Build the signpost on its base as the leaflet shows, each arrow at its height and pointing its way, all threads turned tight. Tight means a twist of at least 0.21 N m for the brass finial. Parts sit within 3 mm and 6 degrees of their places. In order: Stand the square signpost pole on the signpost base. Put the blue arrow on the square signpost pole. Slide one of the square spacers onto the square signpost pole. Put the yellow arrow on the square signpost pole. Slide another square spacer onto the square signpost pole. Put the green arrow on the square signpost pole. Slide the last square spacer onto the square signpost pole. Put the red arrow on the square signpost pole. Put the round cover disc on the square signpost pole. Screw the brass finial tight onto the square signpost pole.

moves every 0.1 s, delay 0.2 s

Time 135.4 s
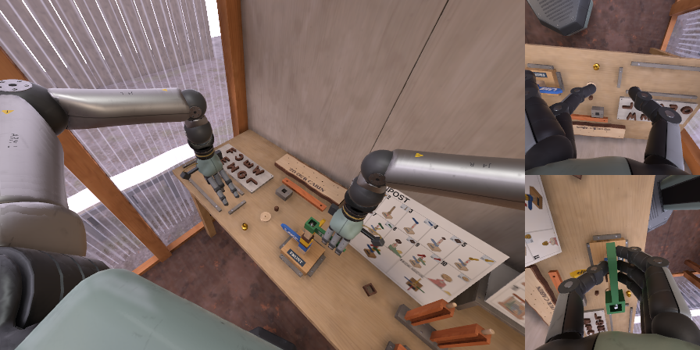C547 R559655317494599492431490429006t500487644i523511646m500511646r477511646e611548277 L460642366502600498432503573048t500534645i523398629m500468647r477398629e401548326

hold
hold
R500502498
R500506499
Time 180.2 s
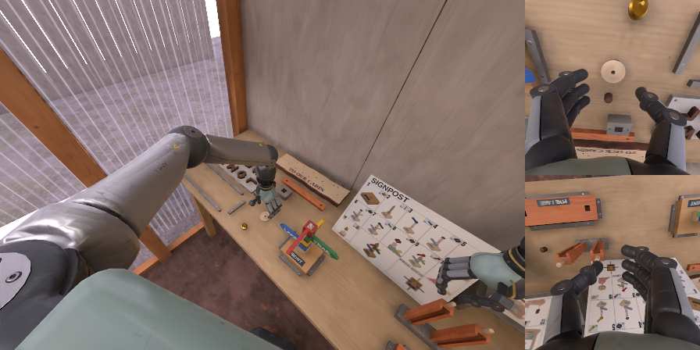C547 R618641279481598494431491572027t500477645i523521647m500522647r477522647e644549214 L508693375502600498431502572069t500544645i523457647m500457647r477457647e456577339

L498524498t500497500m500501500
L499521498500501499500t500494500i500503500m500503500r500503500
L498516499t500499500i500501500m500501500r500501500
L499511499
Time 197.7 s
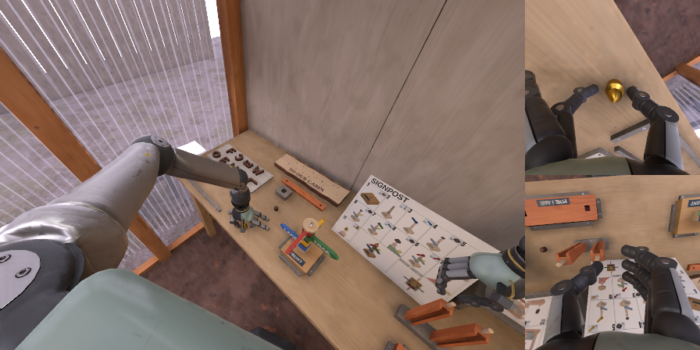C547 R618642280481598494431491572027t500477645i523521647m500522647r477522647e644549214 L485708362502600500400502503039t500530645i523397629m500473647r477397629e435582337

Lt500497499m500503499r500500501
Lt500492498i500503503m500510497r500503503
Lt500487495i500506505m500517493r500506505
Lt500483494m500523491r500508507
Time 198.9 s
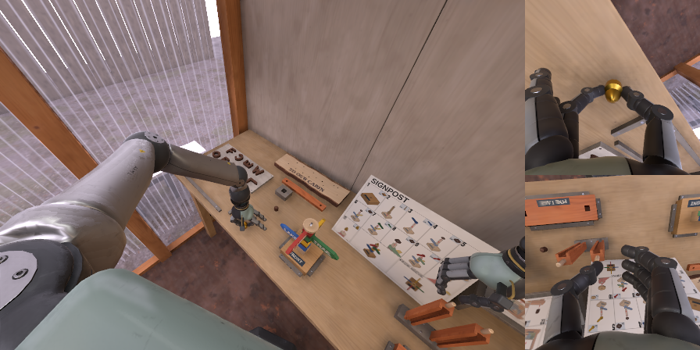C547 R618641279481598494431491572027t500477645i523521647m500522647r477522647e644549214 L485704362503600500400503503020t500521644i523411640m500483646r477411640e433580337

L500487499
L499492499499500500500r500504502
Lr500505502
hold
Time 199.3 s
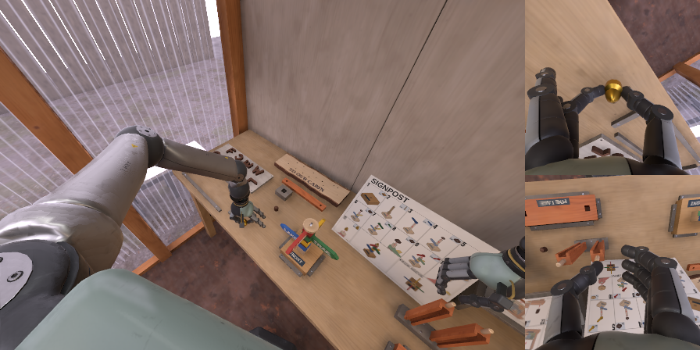C547 R618641280481598494431491572027t500477645i523521647m500522647r477522647e644549214 L485698362502600500400502503020t500521644i523415642m500483646r477415642e431576338

Lr500504502
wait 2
L503490497
L507480495
L511472494500499500500
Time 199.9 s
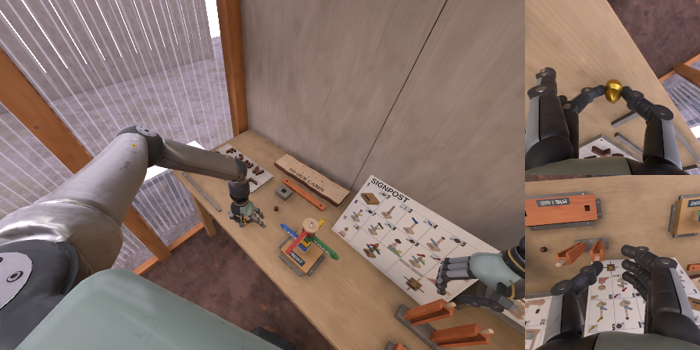C547 R618641280481598494431491572027t500477645i523521647m500522647r477522647e644549214 L485698362502600500400502503020t500521644i523415642m500483646r477421645e431576338

L513468493
L516460492499500499500e503478504
L518454490499500499500
L521449489
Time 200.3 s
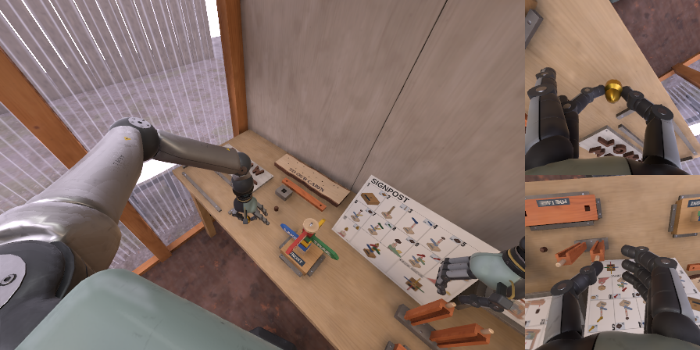C547 R618641279481598494431491572027t500477645i523521647m500522647r477522647e644549214 L489687359503600500400503503020t500521644i523415642m500483646r477421645e430571338

L524447487499499500500
Re500500502 L530446485498499499500e516474503
L535449483
L541456480
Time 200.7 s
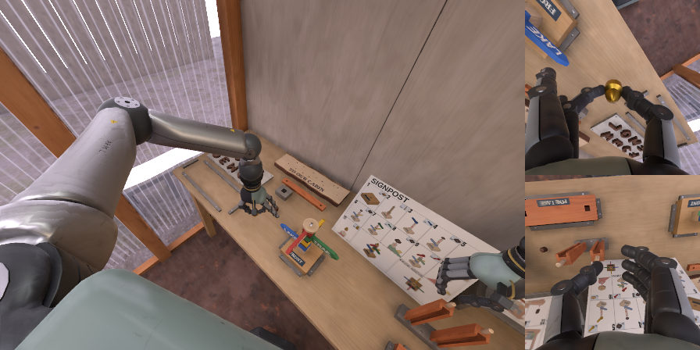C547 R618641279481598494431491572027t500477645i523521647m500522647r477522647e644549214 L498665355504600500400504502020t500521644i523415642m500483646r477421645e430560340

L546462477499500500500e540476502
L549470476e546474500
L549477476499500499500e546483498
L546486477e543494497
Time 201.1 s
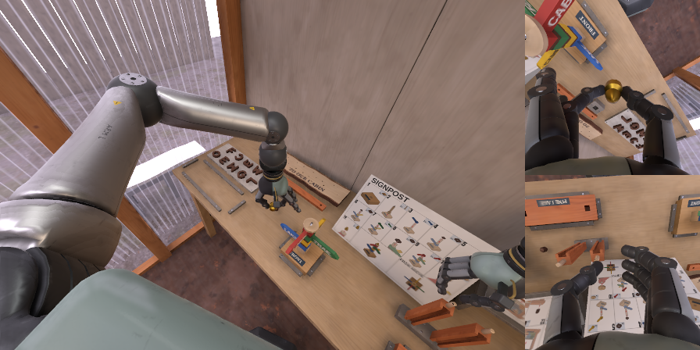C547 R618641280481598494431491572027t500477645i523521647m500522647r477522647e644549214 L515645346504600498400504502020t500521644i523415642m500483646r477421645e442548341

L541493479499500499500e540501496
L534501482e536505495
L528507485e531507495
L516512491
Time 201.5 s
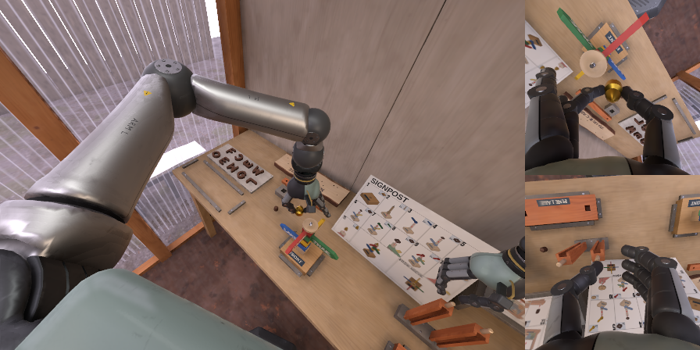C547 R618642280481598494431491572027t500477645i523521647m500522647r477522647e643549215 L537640335505600497400505502020t500521644i523415642m500483646r477421645e464545339

L505514496
L499510499
L498503500
hold
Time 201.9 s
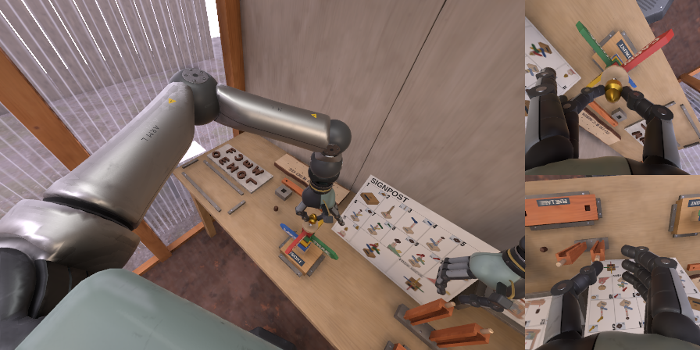C547 R618642280481598494431491572027t500477645i523521647m500522647r477522647e643549215 L544645332505600496400505502020t500521644i523415642m500483646r477421645e469548338

hold
hold
L498500499
L497502499501500500500
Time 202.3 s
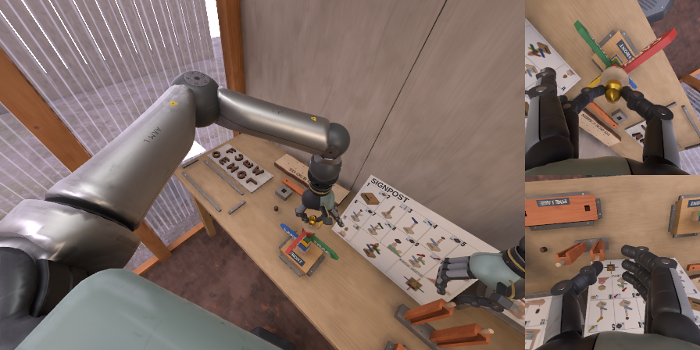C547 R618641280481598494431491572027t500477645i523521647m500522647r477522647e643549214 L544646332505600496400505502020t500521644i523415642m500483646r477421645e470549338

L497503500
L498503499
L499504499
L499504499
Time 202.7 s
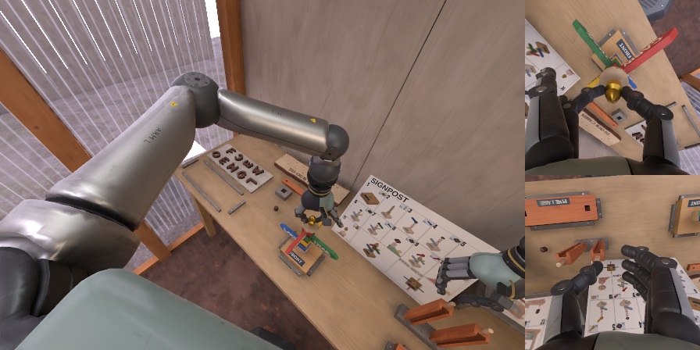C547 R618641280481598494431491572027t500477645i523521647m500522647r477522647e643549215 L544647332505600497400505502020t500521644i523415642m500483646r477421645e470549338

L498504499
L498503499
L498502500
hold
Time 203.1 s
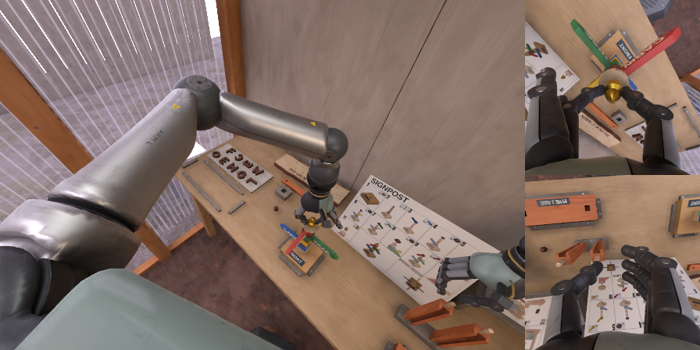C547 R618641280481598494431491572027t500477645i523521647m500522647r477522647e643549215 L544649332505600497400505502020t500521644i523415642m500483646r477421645e470551338

hold
hold
L499501500500513500500
L499501500500528499500
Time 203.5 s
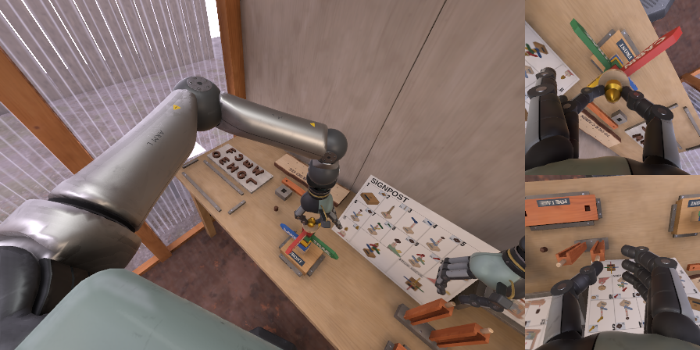C547 R618641280481598494431491572027t500477645i523521647m500522647r477522647e643549215 L544649332505600497400506502020t500521644i523415642m500483646r477421645e470551339

L499500500500541499500e509488496
L498500500500551500500
L499500499500556500500
L500499499500556499500
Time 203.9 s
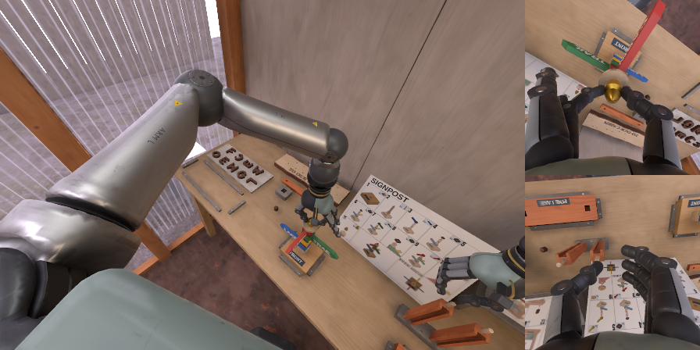C547 R618641280481598494431491572027t500477645i523521647m500522647r477522647e643549215 L544649332504600495412506547020t500521644i523415642m500483646r477421645e472548338

L500499500500556499500e518485491
L499499500501556500500
L499499499501557499500
L500498499500557499500e518484488
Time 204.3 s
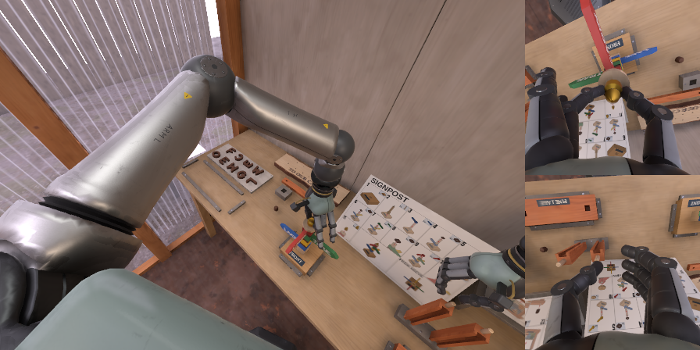C547 R618641280481598494431491572027t500477645i523521647m500522647r477522647e643549215 L544650332498600494488506599020t500521644i523415642m500483646r477421645e479539333

L499498499500556500500
L499498499501556500500e512493492
L499498498500556499500e506500497
L498498498500556499500e505498497
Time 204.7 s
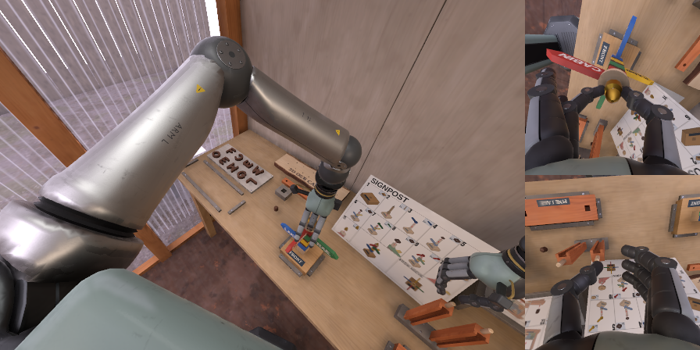C547 R618641280481598494431491572027t500477645i523521647m500522647r477522647e643549215 L544650332494600497559506581020t500521644i523415642m500483646r477421645e484534330

L498498499501556499500e504497497
L498498499501556500500e502500499
L498498498500557500500
L498498498500557500500e498498500
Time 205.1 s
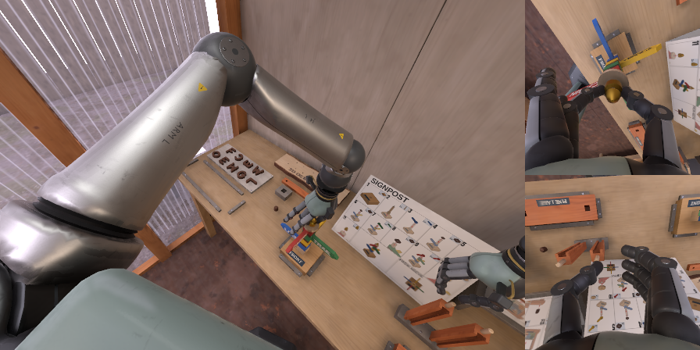C547 R618641280481598494431491572027t500477645i523521647m500522647r477522647e643549214 L544650332494600502599506509020t500521644i523415642m500483646r477421645e486532328

L498498499500557500500e494503504
L498498499500557499500
L497499500500556499500e494499503
L497498499500556500500
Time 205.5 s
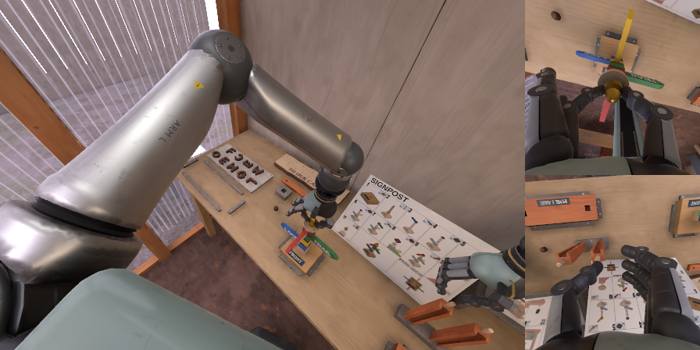C547 R618641280481598494431491572027t500477645i523521647m500522647r477522647e643549215 L544650331497600506572506431020t500521644i523415642m500483646r477421645e485532329

L498498500500557500500
L499498500500555499500
L499498499500545499500
L499497499500534500500e512482485
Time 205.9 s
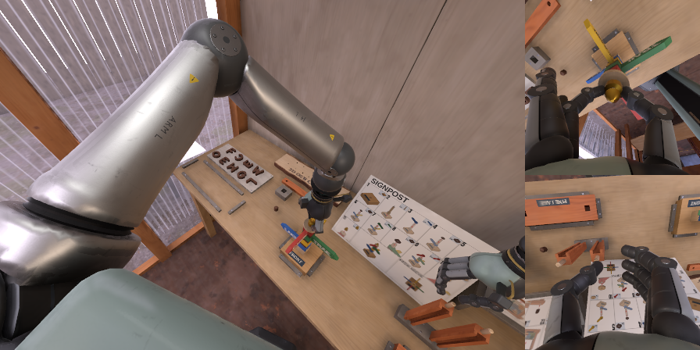C547 R618642280481598494431491572027t500477645i523521647m500522647r477522647e643549214 L544650332502600506496506400020t500521644i523415642m500483646r477421645e483529328

L498497500500519500500e516481482
Lt500486495m500522489r500501500
L499497500500501499500
hold
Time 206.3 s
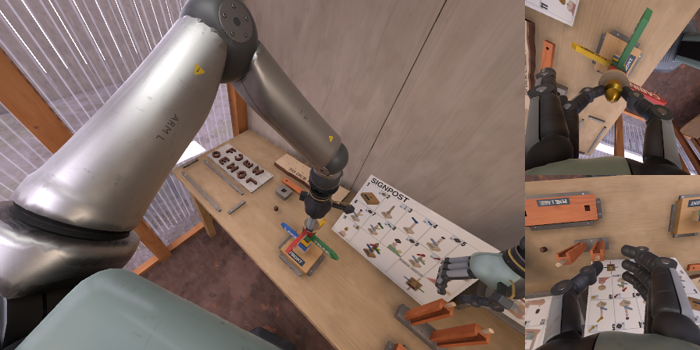C547 R618641280481598494431491572027t500477645i523521647m500522647r477522647e643549215 L543650332504600504455506411020t500521644i523415642m500483646r477421645e487521323

L498498500
hold
hold
Lt500488496m500519492
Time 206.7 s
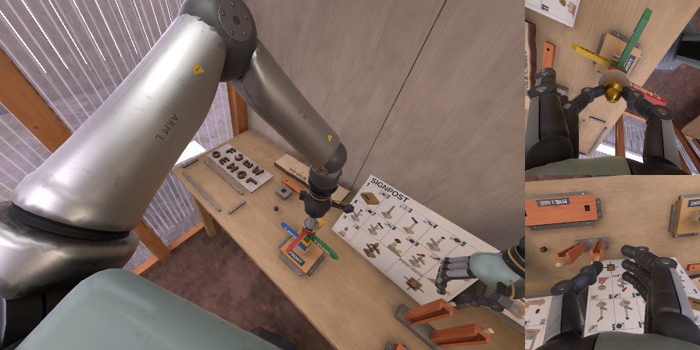C547 R618641280481598494431491572027t500477645i523521647m500522647r477522647e643549214 L543650332505600504455506411020t500521644i523415642m500483646r477422645e487521323

Lt500495498m500508497
Lt500501500m500500501
Lm500499500
Lt500501500
